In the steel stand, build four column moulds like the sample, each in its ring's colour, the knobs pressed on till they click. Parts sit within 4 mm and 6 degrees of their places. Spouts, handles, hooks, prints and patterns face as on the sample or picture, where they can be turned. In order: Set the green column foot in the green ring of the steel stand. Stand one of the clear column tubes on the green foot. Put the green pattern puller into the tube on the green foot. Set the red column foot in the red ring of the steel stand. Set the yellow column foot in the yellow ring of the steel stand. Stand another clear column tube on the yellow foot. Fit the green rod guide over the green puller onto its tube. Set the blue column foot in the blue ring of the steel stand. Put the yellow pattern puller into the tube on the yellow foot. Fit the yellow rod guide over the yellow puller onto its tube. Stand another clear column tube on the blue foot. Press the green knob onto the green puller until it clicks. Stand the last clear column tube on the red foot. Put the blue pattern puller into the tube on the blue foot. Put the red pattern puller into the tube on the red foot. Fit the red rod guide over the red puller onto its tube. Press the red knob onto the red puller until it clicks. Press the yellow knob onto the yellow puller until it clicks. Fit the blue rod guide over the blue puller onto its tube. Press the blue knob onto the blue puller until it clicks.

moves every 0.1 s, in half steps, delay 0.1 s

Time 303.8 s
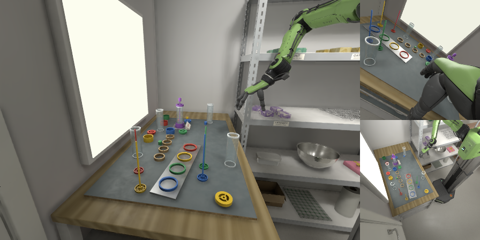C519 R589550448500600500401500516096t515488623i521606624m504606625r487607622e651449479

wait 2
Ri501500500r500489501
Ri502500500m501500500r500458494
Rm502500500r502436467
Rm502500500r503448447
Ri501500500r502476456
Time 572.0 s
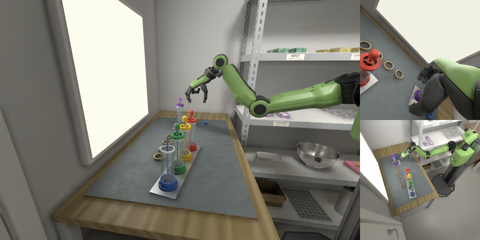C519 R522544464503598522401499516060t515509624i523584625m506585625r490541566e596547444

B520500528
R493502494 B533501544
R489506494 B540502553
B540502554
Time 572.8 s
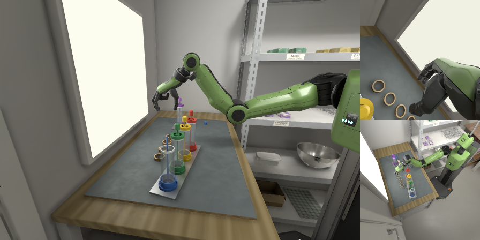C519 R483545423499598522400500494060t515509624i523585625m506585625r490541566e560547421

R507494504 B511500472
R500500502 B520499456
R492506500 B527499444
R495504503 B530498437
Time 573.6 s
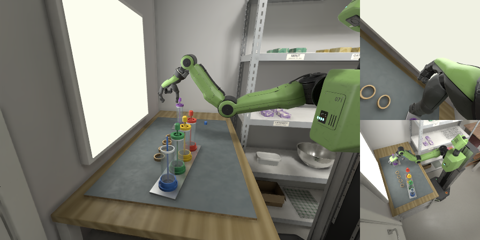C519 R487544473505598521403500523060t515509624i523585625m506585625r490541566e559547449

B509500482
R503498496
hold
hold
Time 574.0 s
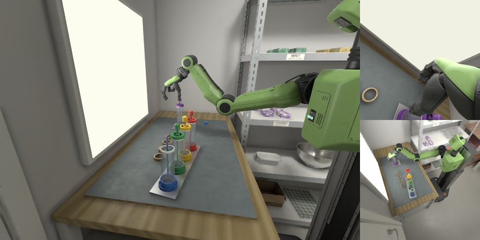C519 R489544480506598521404500527060t515509624i523585625m506585625r490541566e559547452

R498500500500500500500
hold
R500500500
hold
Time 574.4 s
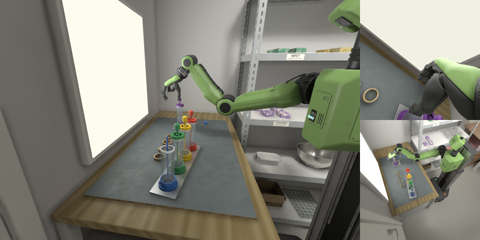C519 R488544480505598521404500527060t515509624i523585625m506585625r490541566e559547452

hold
R501494504
R512466523501508506500
R523442546502514511500
R534464572503520507500
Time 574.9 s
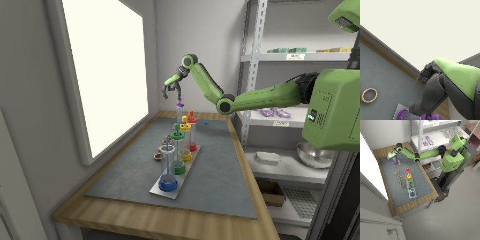C519 R490539483503598521405497531060t515509624i523585625m506585625r490541566e560544455

R541504590502524500500
R540536594501526496500
R538548592501526496500
R539554588503524496500
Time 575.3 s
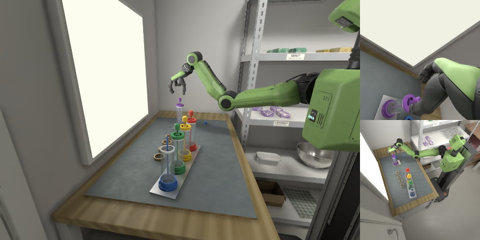C519 R498541502507597521412496548060t515509624i523585625m506585625r490541566e567546465

R538560583503522495500
R535570579503520495500
R532578572503518495500
R530584563503516495500
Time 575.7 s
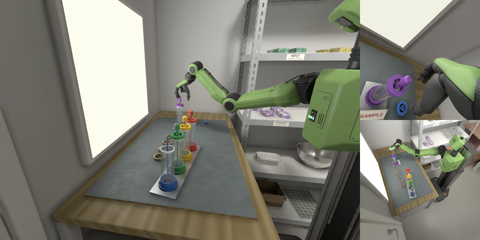C519 R506555520514597521421498561060t515509624i523585625m506585625r490541566e575551472

R526590554503514496500
R518598540503512496500
R514602531500508498500
R509598518500504498500
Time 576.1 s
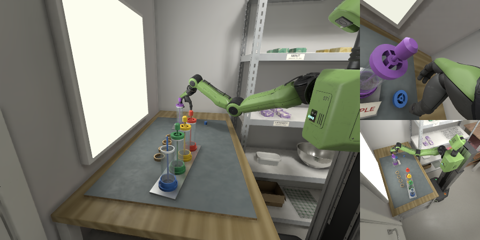C519 R511576531520596521428500569060t515509624i523585625m506585625r490541566e581558474

R505584507
R502550500
hold
hold
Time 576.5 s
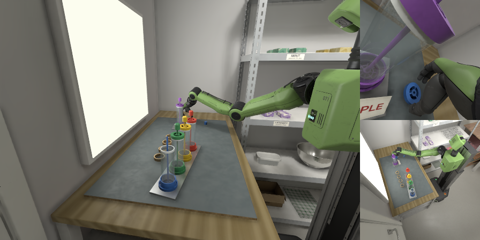C519 R512591533521596521429500570060t515509624i523585625m506585625r490541566e583562474

R500498500
R500500500t500506500i500496500m500496500
R500508500i500495500m500495500
R500518500502500500500t500506500m500495500
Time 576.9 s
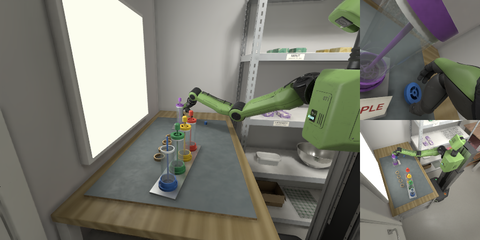C519 R512591533521596521428500570053t515513624i523582625m506582625r490541566e583562474

R500522500t500504500i500495500m500495500
R500518500t500504500i500495500m500495500
R500512500500500500500i500495500m500495500
Rt500499500i501500500m500499500
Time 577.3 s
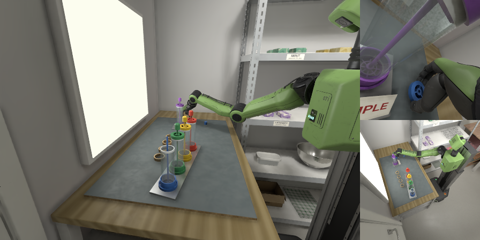C519 R513595533520596521428500570046t515515625i523577625m506577626r490541566e584564473

Rt501505499i500499499m500498499r500500499
Rt501511499i500497500m500496499r500500497
Rt501514498i499494499m500494498
Rr500500497
Rt501513498i499493499m500492498r500500497
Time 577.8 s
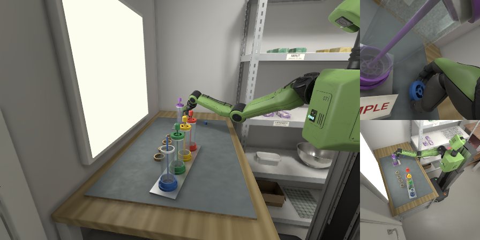C519 R512595533520596521428500570044t515517624i524576625m506577625r490541563e584564473

hold
R500494500r500500497
R500466500
R500432500m500493499r500501497
R500406500
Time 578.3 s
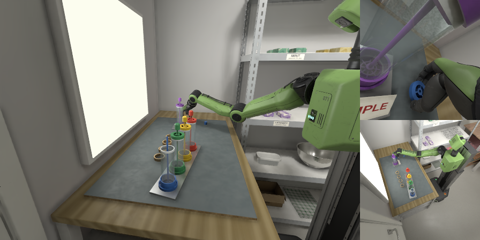C519 R512591533520596521428500570044t515517624i524576625m506577625r490541559e583561474

R500394498500498500500
R498392498500494500500t500513498r500501498
R499392496500492500500
R497394487502490500500
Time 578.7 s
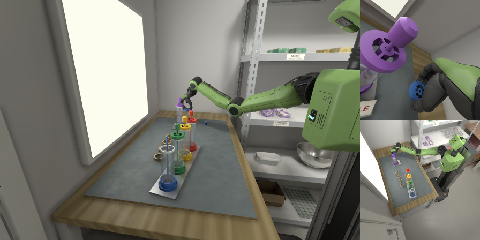C519 R512568533520596522426499568044t515517624i524576625m506577625r490542557e579551476

R495396476502486502500
R488404461500484502500
R481414445500480502500
R474428427500476500500
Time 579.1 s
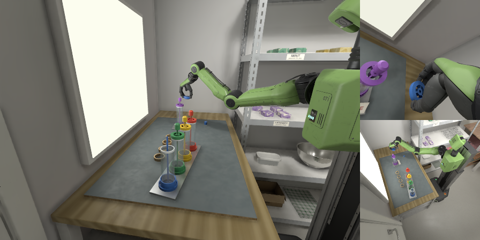C519 R510546527515596525419498559044t515517624i524576625m506577625r490542556e573543474

R471444414498476500500
R466464405498476500500
R463482403498474498500
R461494400498474498500
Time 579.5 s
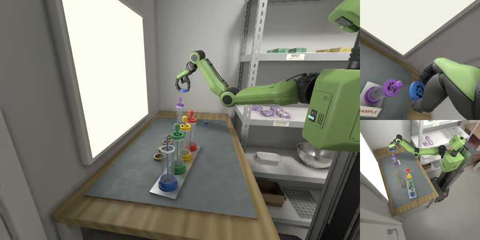C519 R503535508511596527410498543044t515517624i524576625m506577625r490542556e565541466

R462500398498474498500
R462504398498474498500
R462506398498474500500
R462506398498472500500
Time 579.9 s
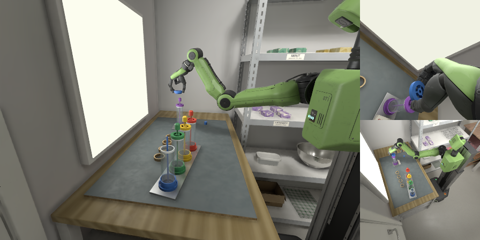C519 R495536486507596528403500524044t515517624i524576625m506577625r490542556e559544454

R462506396498472500500
R464506397498472500500
R464506397500470500500
R462506398500470500500
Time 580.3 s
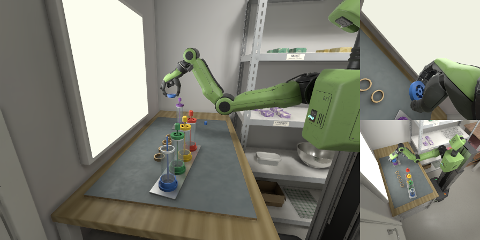C519 R486537464501596528400501502044t515517624i524576625m506577625r490542556e554545441

R462506398500472500500
R464506397500472500500
R467504403500474502500
R478502438500484502500
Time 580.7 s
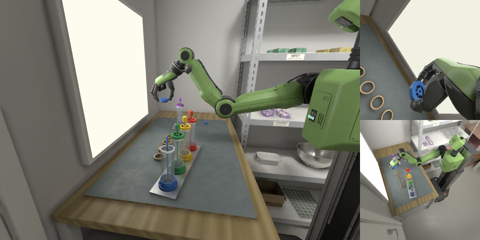C519 R478539442495596528402501480044t515517624i524576625m506577625r490542556e551544429

hold
R500500498
hold
B499500501
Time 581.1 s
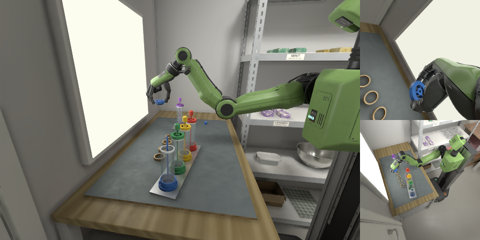C519 R476539437493596527403500476044t515517624i524576625m506577625r490542556e551544427

B491500510
B476499525
R505496497 B461498542
B452498551
